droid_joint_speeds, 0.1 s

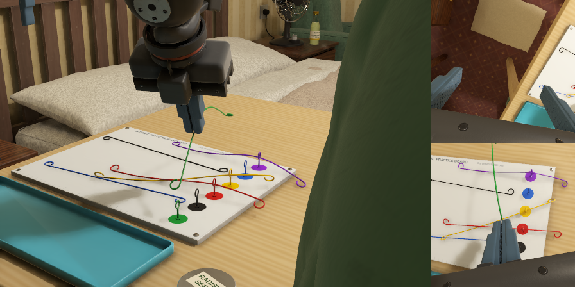R joints 137 12 -129 116 91 -46 89, 698 91 109, 48 10 -87, 19 -98 -1, 1. L joints 122 61 -109 92 105 -99 29, 781 494 215, 0 0 -100, 0 -100 0, 110. Torso joints 448. Camera 108 -215 329, 85 40 -35, 42 -91 0

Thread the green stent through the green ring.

[0.06, -0.04, 0.01, 0.14, 0.07, -0.38, 0.77, 0.97, 0.01, 0.00, 0.00, -0.01, 0.00, -0.01, -0.01, 0.00, -0.009]
